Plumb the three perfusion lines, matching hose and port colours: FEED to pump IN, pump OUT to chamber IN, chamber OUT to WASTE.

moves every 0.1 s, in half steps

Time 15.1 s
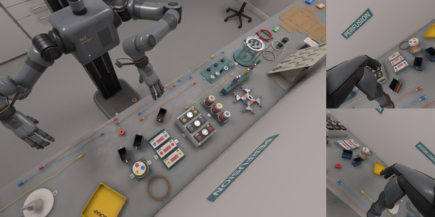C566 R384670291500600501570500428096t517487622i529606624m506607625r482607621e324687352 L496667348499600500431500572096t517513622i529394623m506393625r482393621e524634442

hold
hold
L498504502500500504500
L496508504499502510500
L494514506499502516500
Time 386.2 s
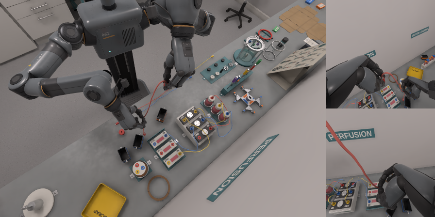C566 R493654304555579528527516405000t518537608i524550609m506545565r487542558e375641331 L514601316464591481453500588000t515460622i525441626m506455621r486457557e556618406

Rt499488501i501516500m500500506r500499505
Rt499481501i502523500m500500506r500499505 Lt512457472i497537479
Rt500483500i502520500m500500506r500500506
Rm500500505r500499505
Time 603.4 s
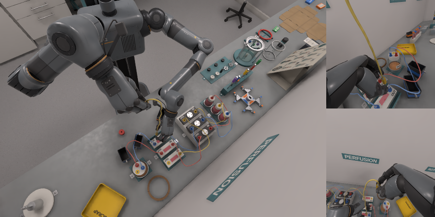C566 R497601298540590518539501408000t517543623i525563627m506536615r486543556e398616322 L510702300461592489484505599032t517477624i526429624m506429624r487460567e569658410

hold
L498500502500502502500t500496500i500502500m500502500
L498498502t500494500i500504500m500504500
Lt500494500m500504500
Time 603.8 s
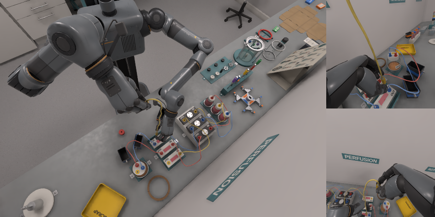C566 R497601298540590518539501408000t517543623i525563627m506536615r486543556e398616322 L510702300460591490485504599025t517473624i525432624m506432624r487460567e569658410

Lt500495500i500504500m500504500
Lt500496500i500504500m500504500
Lt500496500i500504500m500504500
Lt500496500i500504500m500504500
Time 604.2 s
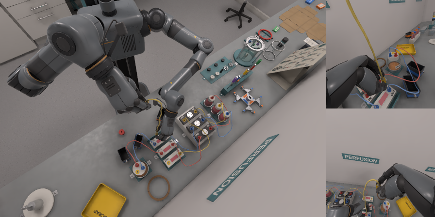C566 R497601298540590518539501408000t517543623i525563627m506536615r486543556e398616322 L510702300460591490485504599015t517468624i525436624m506436624r487460567e569658410

Lt500495500i500504500m500504500
Lt500495500i500504500m500504500
Lt500495500i500504500m500504500
Lt500500499i500499500m500504500
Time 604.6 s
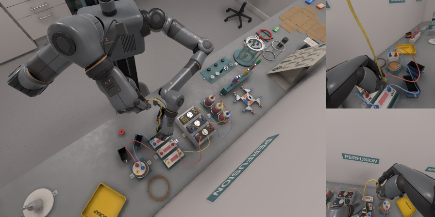C566 R497601298540590518539501408000t517543623i525563627m506536615r486543556e398616322 L510702300460591490485504599008t517464624i525439625m506441624r487460567e569658410

Li500499500m500505501
Lt500500499m500505500
Lt500501500m500505500
Lt501491497i500506498m500504497r500500499
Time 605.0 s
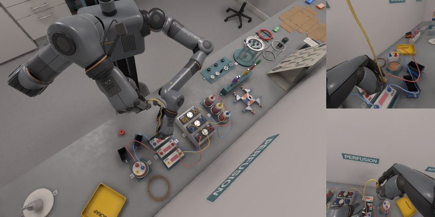C566 R497601298540590518539501408000t517543623i525563627m506536615r486543556e398616322 L510702300460591490485504599006t517465623i525438625m506447625r487460567e569658410

Lt504471487i499516494m500512492r500500497
Lt507457474i498524489m500519487
Lt508457472i498527487m500518488r500500497
Lt509460473i498528486m500514490r500500497
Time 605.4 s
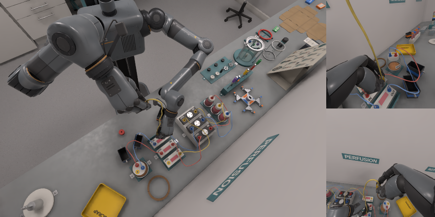C566 R497601298540590518539501408000t517543623i525563627m506536615r486543556e398616322 L510702300460591490485504599000t516458621i525438625m506454620r487460563e569658410

R500502498 Lt509460474i498530486m500514491r500500497
R498510494500498500500 L502494500500498500500m500515490r500500497
R495522486 L506486498500494500500i497531485r500500497
R490540473500496500500 L512472495500490500500t509460474i497532484
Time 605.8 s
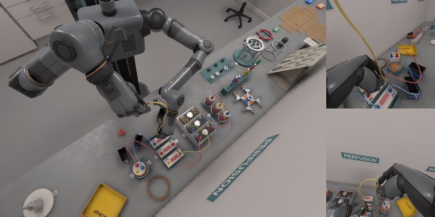C566 R497604295540590519540501408000t517543623i525563627m506536615r486542556e397618322 L511700300460591489482504598000t516457621i525438625m506455620r487460560e569658410

R486560461500492500500 L516460493500488500500i497533484m500515490r500499497
R483574451502490500500t507539476m500497497 L519450491502484500500
R481582445502490500500 L523446491502482498500
R481584443500490500500 L523444491502480498500t509459473i497533483m500516489r500499499
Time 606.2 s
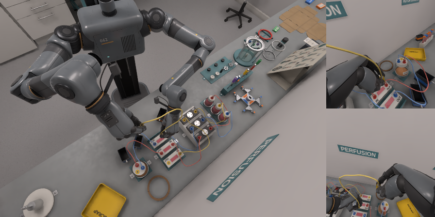C566 R493621284538590522547502412000t517543623i525563627m506536615r486542556e391627321 L516689298463591485470504595000t516458621i525438625m506455620r487459557e570654410

R481586445500490500500e474540500 L523444491502480500500
R481586445500490500500 L523444491502482500500
R481584445500490500500 L525444489502482498500
R481584445500490500500 L525444489504480498500
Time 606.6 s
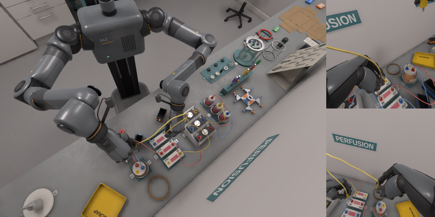C566 R488640272536590526554502416000t517544623i525563627m506536614r486543556e387636321 L521676296465592481456502590000t516458621i525438625m506455620r487458557e570649408

R481586445500490500500 L523444489504480498500e499470488
R481586443500490500500 L523444491502482498500e499466488
R481584445498488500500 L523448491502482500500
R483586447498488500500 L520462493502484500500
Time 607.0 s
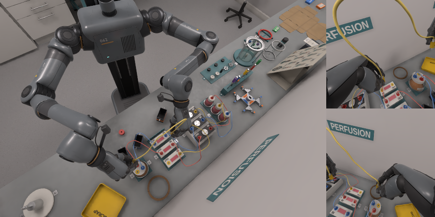C566 R484659260534590528561502421000t517544623i525563627m506536614r486542556e387645321 L526665293468592478444500583000t516458621i525438625m506455620r487458557e569642405

R483586447500490500500 L516482493502486498500
R487588455500492500500 L510510495500492498500
R488590465500494500500e514524501 L504536498500496500500
R491596477 L502552500
